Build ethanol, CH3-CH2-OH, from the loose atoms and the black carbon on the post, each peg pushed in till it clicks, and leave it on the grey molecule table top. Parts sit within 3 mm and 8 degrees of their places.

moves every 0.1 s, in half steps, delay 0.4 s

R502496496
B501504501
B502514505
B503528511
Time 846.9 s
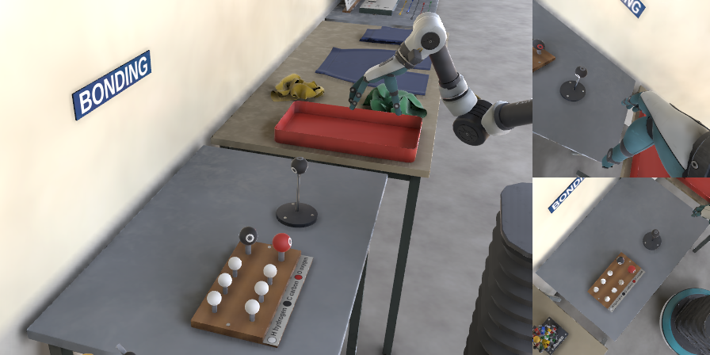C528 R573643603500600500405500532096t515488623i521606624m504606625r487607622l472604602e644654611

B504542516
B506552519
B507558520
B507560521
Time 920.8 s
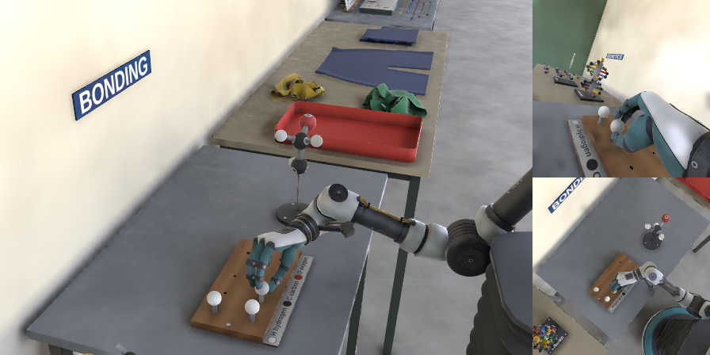C528 R503694488465572440430437465022t515527624i525564626m507564625r491540560l479539554e612683508

R520462545515502506500
R533466566523502512500
R541470578531500515500r500502499l500501499
R546476576532498518500t502513497
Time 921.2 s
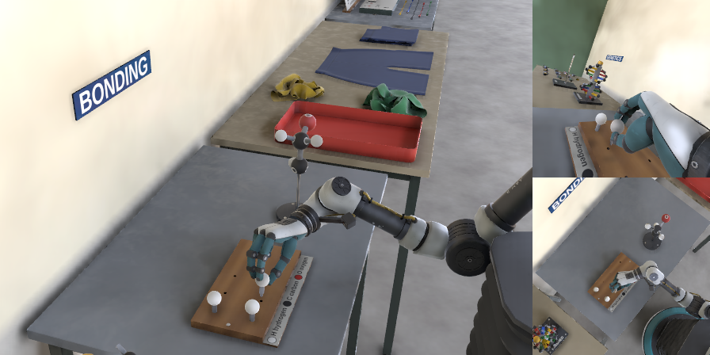C528 R504689489464572441431437465022t514527624i525564626m507565625r491540558l479540552e612683508

R547482565531496519500t502514497m499495498
R546490556531492519500t502514496i498492497
R545490549529490519500t502515496i498491497m499494497r500501500
R543494542527488518500
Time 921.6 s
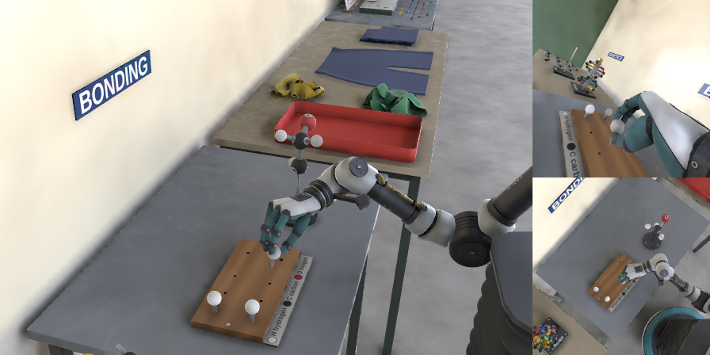C528 R510682505457578456436438454022t515527624i525564626m507564625r490542556l478541551e617684517

R545498538528486520500m500494498
R543500533526484520500
R540500530526484520500
R537502526526484522500
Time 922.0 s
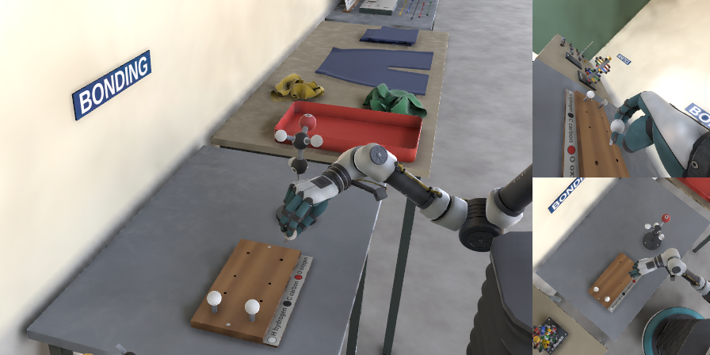C528 R521680520446579472450443435021t515527624i524564626m506564625r490543556l478542551e630683535

R539504527526482522500
R537504526524482521500
R535504525524482521500
R532504526526484522500
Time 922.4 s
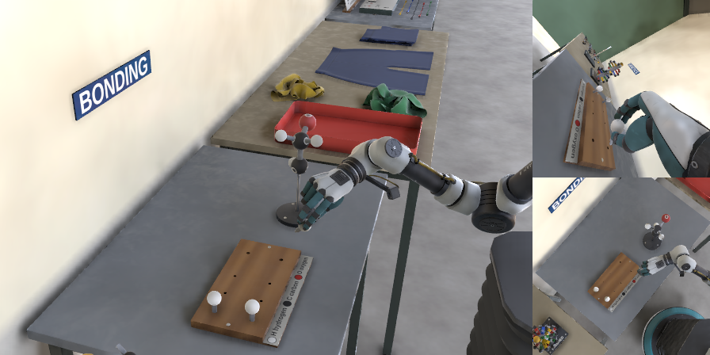C528 R528681526438575480465450421021t515527624i524564626m506564625r490543556l478542551e638680544

R531506530525484523500
R530506532525484523500
R527504535525486523500
R521502537526488522500
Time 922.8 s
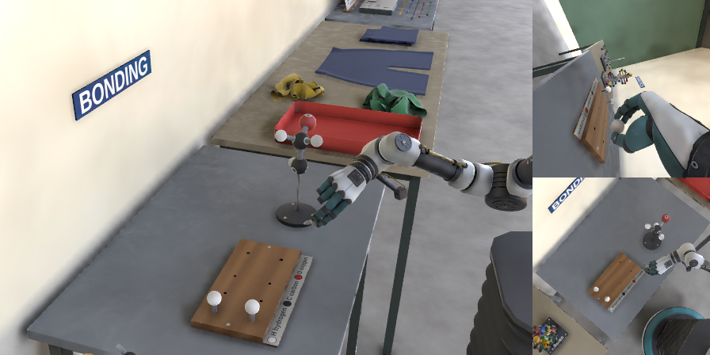C528 R535682533428568484483461409021t515527624i524564626m506564625r490543556l478542551e648673556

R518500540528488522500
R516498544528490520500
R514498545530490521500
R511494546531490519500
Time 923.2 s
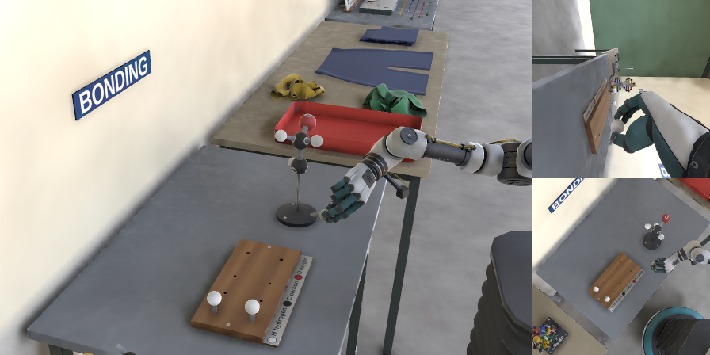C528 R541683541418556488499478402021t515527624i524564626m506564625r490543556l478542551e657662566

R509494545532490518500
R508492544532490516500
R506490544532488516500
R504488543533488514500
